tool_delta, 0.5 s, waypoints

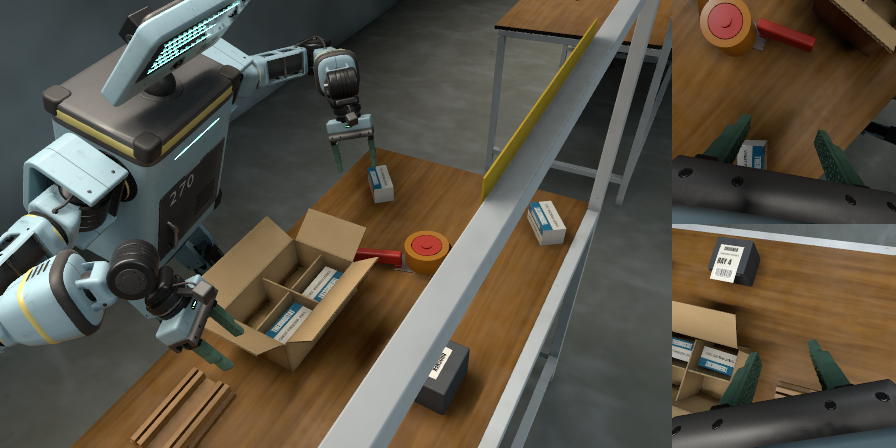R -248 713 546, 50 86 -6, -13 0 -99, 58. L -25 790 1156, 9 94 -34, -99 12 7, 78. Base. Camera 967, -6 65 76, 100 10 0

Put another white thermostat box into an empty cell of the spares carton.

R500500500500500500500 L376448473511505478500
